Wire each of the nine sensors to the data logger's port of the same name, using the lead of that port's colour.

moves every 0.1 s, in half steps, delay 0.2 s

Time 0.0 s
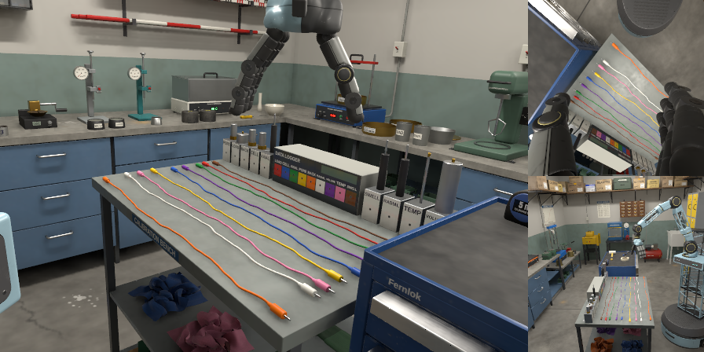C517 R513518413500600500402500520152t500408676i530590678m500590678r470590678e459391330

hold
Ri500503499r500503499
Ri500513494r500513494
Ri500520490r500520490
Ri500528483r500528483
Ri500522485r500522485
Ri500512491r500512491
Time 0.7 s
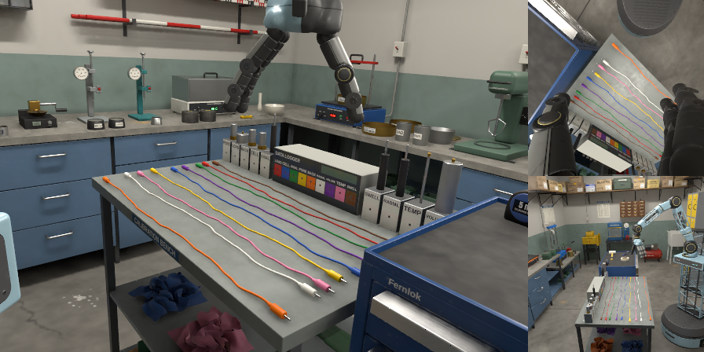C517 R513518413500600500402500520152t500408676i530610669m500590678r470610669e459391330

Ri500506494r500506494
hold
hold
R500500500500506500500t500504500m500497500
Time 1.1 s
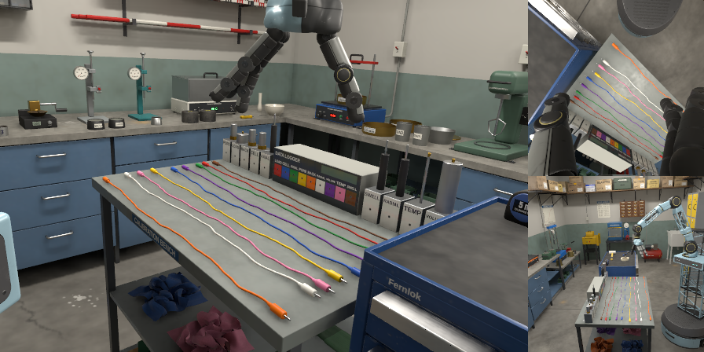C517 R513519413500600500402500520152t500407676i530621660m500590678r470621660e459391330

R500500500500518500500t500507500m500493500
R500500500500518500500t500510500m500490500
Rt500510500m500490500
R500500500500502500500t500510499m500490499
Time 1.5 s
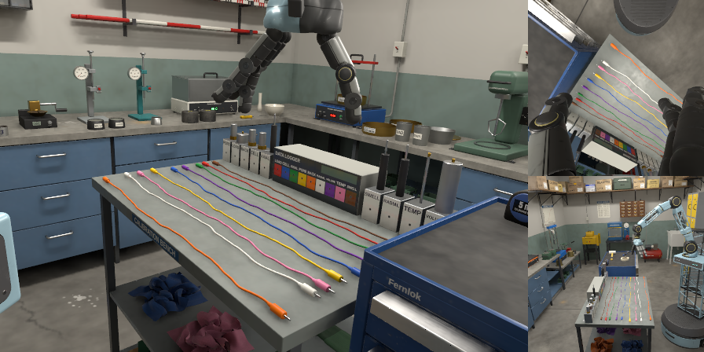C517 R513519413500600500404500529145t500414676i530619662m500583679r470619662e458391330

Rt500508499m500490499
Rt500507499m500489499
Rt500506500m500489500 B500500501
Rt500507500m500489500 B501500507
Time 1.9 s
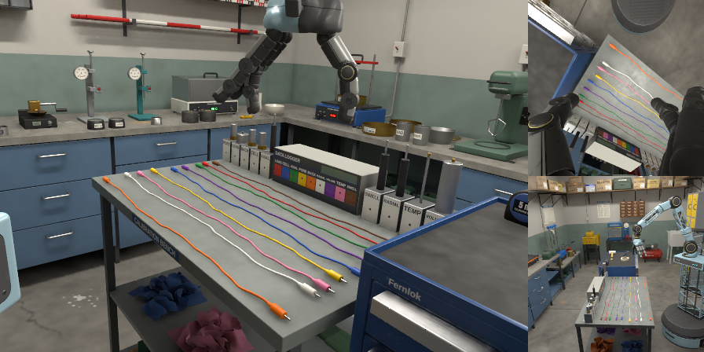C517 R513519413500600500405500530122t500425676i530619662m500570678r470619662e458391330

Rt500507500m500489500 B504500518
Rt500508500m500489500 B506500530
R497500504t500509500m500489500 B508500541
Rt500509500m500488498 B509500550
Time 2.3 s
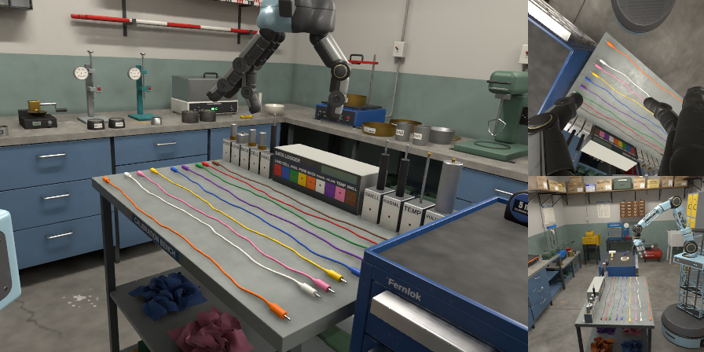C517 R508519419500600500403500526101t500432676i530619662m500556678r470619662e457391334

Rt500509500m500488493 B511501559
R498500500t500509500m500488488 B513501566
R496500500t500509500m500489485 B514501571
Rt500509500m500490489 B514501573
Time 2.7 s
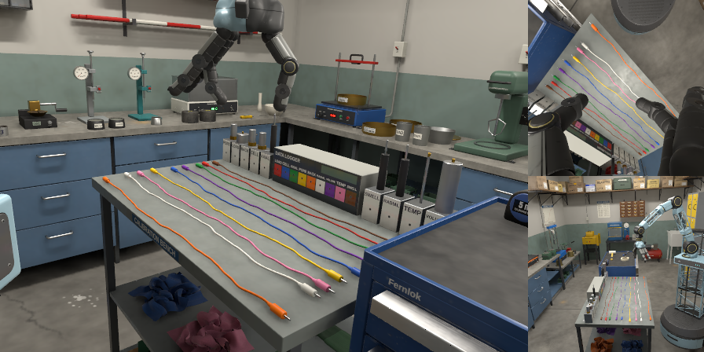C517 R485519438500600500400500509076t500442676i530619662m500540671r470619662e449391345

Rt500510496m500491494 B514501576
R500498500t500511491m500490498 B515501576
Rt500511486m500494499 B514501574
Rt500511485m500495500 B514501570
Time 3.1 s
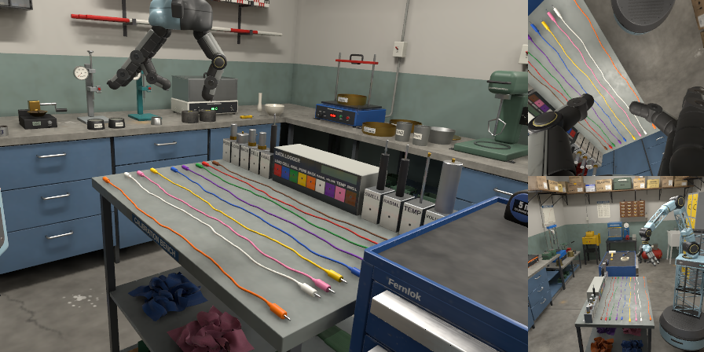C517 R451518456500600500401500487052t500454673i530619662m500528660r470619662e436391357

Rt500510489m500496500 B512501565
Rt500509494 B511501558
Rt500507499 B509501549
R502500500t500506501 B508501539
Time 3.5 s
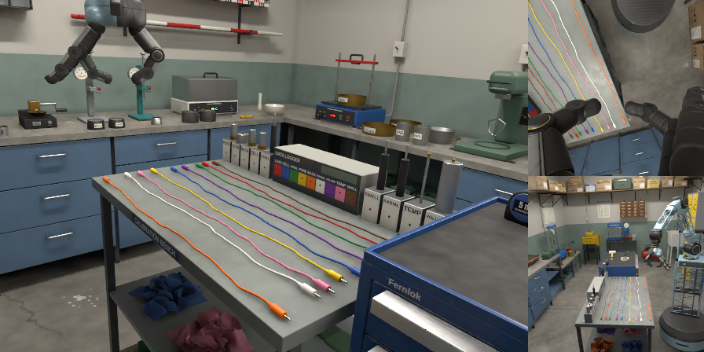C517 R419518466500600500405500468033t500467657i530619662m500523660r470619662e423391366

R504500500t500505501 B506500528
Rt500502500m500499499 B503500517
R504500500t500505498i500503497m500491496r500503497 B503500507
Rt500501500i500506495m500500501r500506495 B509500501
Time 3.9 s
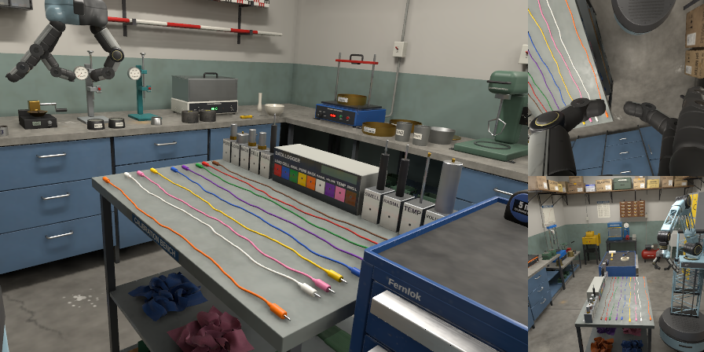C517 R404519468500600500408500460026t500473658i530619662m500522660r470619662e417391369

Rt500501500i500506495m500499500r500506495 B522500499
Rt500501501i500504497m500504502r500504497 B536500499
Ri500503497r500503497 B548500499
B557500499
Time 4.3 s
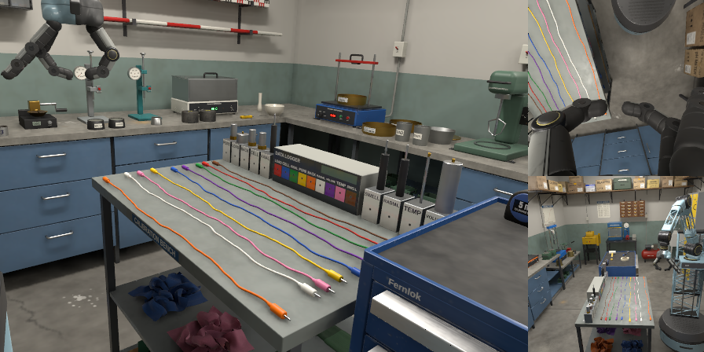C517 R400518475500600501408500460022t500474658i530623658m500520659r470623658e413391376

Rt500501500 B562500499
B563500499
B561500499
B555500499
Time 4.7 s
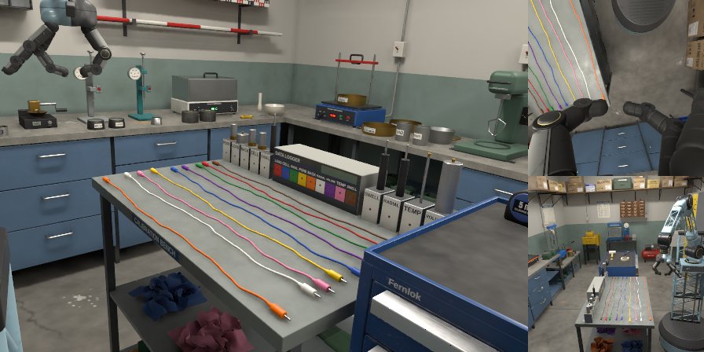C517 R387519497500600500408500460022t500475658i530625657m500521660r470625657e401391398

B546500500
B535500500
B521500500
B508500499
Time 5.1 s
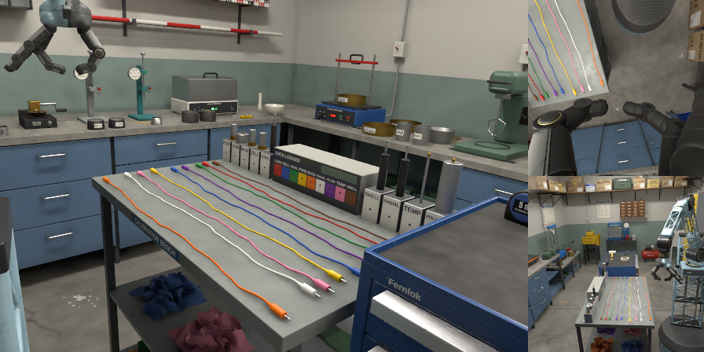C517 R378519515500600500408500460022t500476658i530625657m500521660r470625657e391391416

B501500495
B501500488
B503500480
R502500502 B505500472
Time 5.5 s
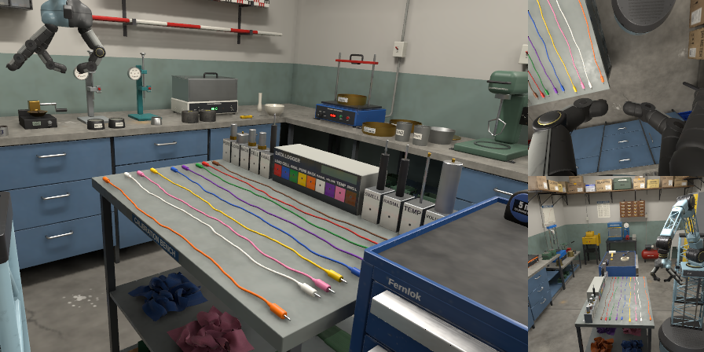C517 R380518516500600500408500462022t500476658i530625657m500521660r470625657e391391417

B506500464
B507500456
B507500449
B508500444
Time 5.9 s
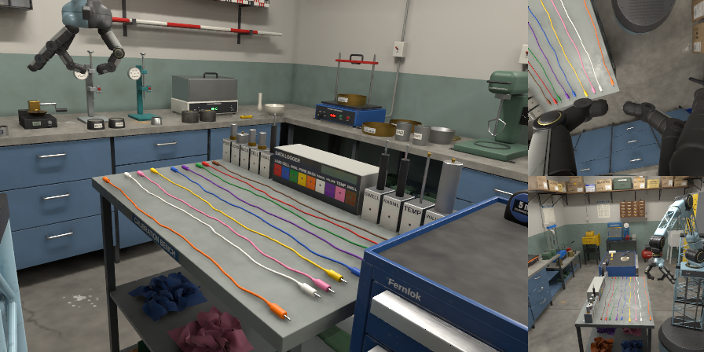C517 R395518518500600500404500471022t500476658i530625657m500521660r470625657e396391418

R502500500 B510499438
R502500500 B511499433
B512499429
B512499426
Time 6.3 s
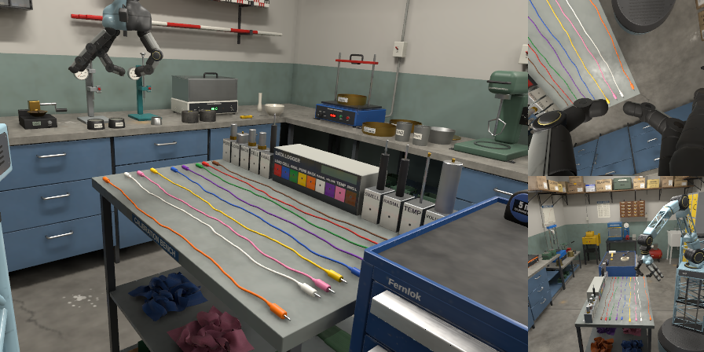C517 R422518517500600500401500489022t500476658i530625657m500521660r470625657e406391419

B512499423
B512499421
B513499419
B513499418
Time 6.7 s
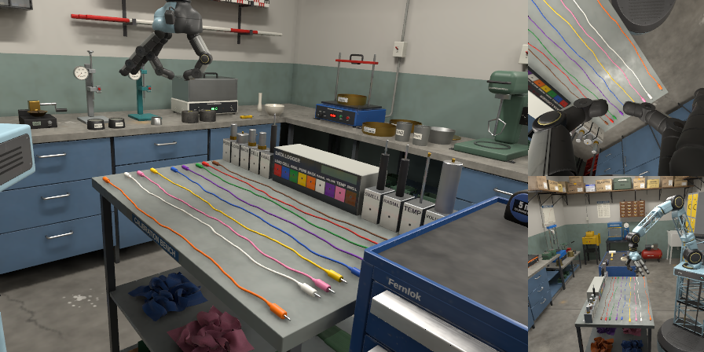C517 R455518509500600500401500511022t500476658i530625657m500521660r470625657e417391417

B513499419
B513499420
B513499422
B512499425
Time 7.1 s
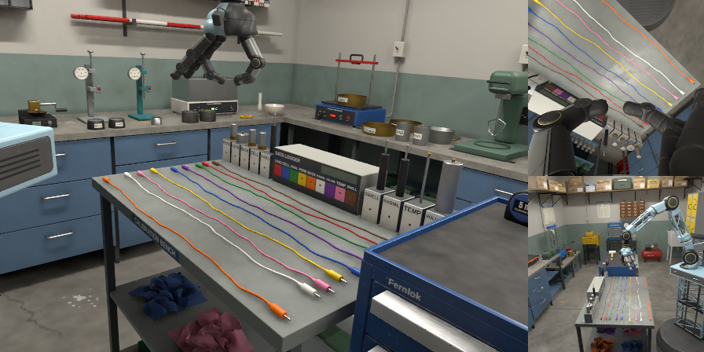C517 R487518493500600500406500534022t500476658i530625657m500521660r470625657e428391412

B511499428
B511499432
B510499436
B509499442
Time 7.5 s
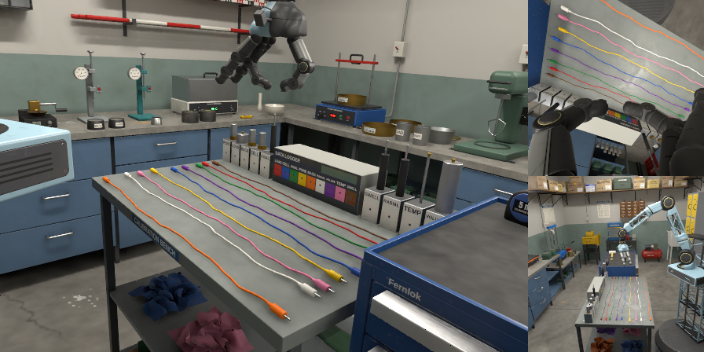C517 R512518472500600500415500553022t500476658i530625657m500521660r470625657e437391406

B508499448
R498500500 B508499455
B506499461
B505500468
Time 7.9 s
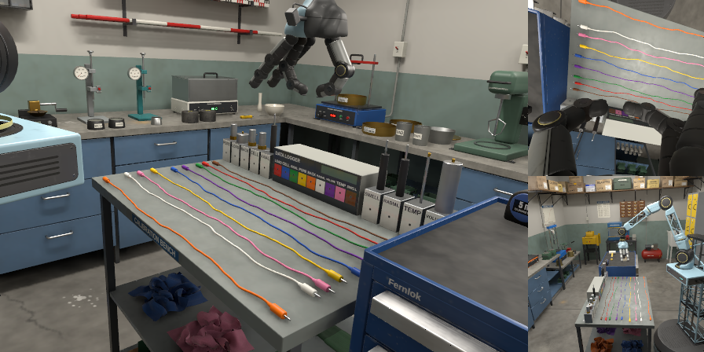C517 R527518454500600500425500566022t500476658i530625657m500521660r470625657e443391400

B504500476
B503500484
R498500504 B501500491
hold
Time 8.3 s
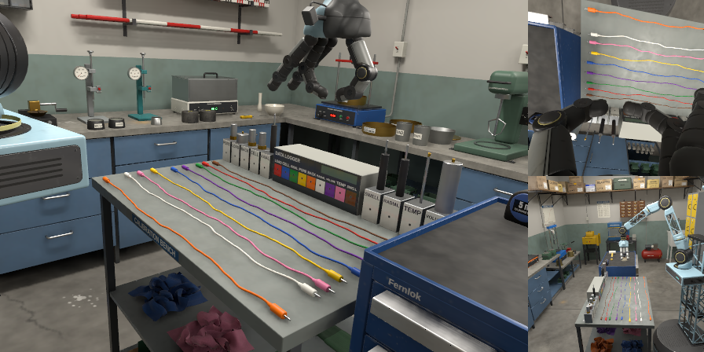C517 R533519445500600500430500571022t500476658i530625657m500521660r470625657e445391397

hold
hold
R500502498
R495508491500508500500
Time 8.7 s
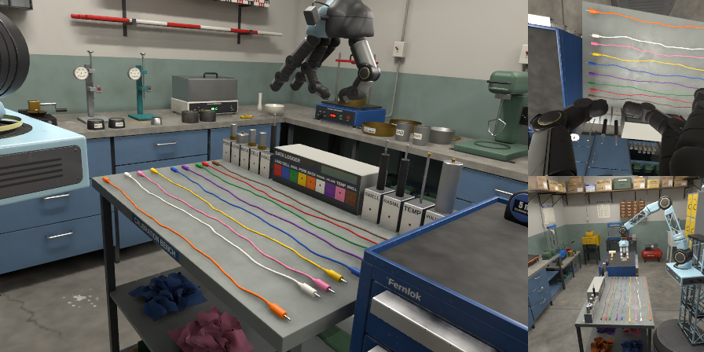C517 R534519444500600500430500572022t500476658i530625657m500521660r470625657e445391397

R492518481500518500500
R483536464502530502500
R476552449502542502500
R470564435502554502500
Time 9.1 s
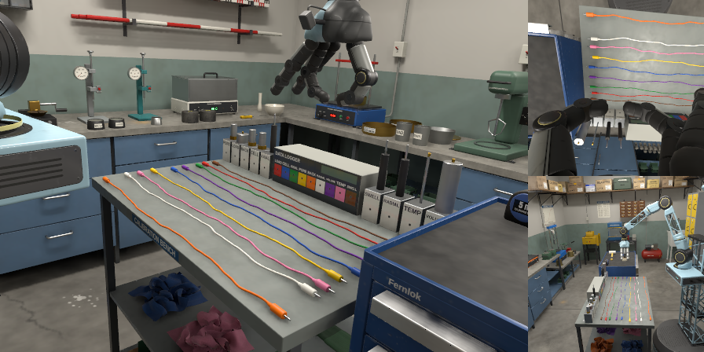C517 R532523440500600501440499580022t500476658i530625657m500521660r470625657e445391397

R467570429502560500500
R467574425502564500500
R466574423502564500500
R467572425502562502500
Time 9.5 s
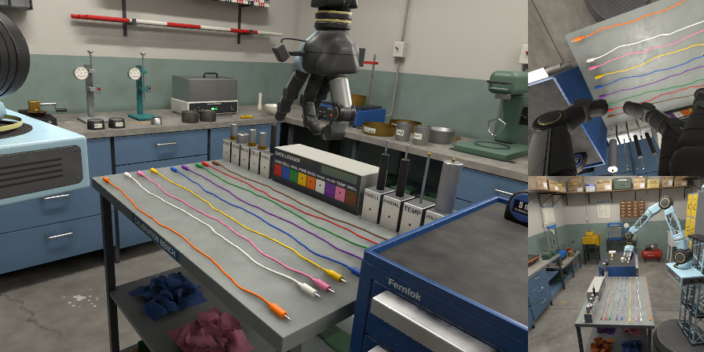C517 R525537426500600503478497598022t500476658i530625657m500521660r470625657e445391395

R465572426502562502500
R465574426502562500500
R467574425502562498500
R467572425500562498500
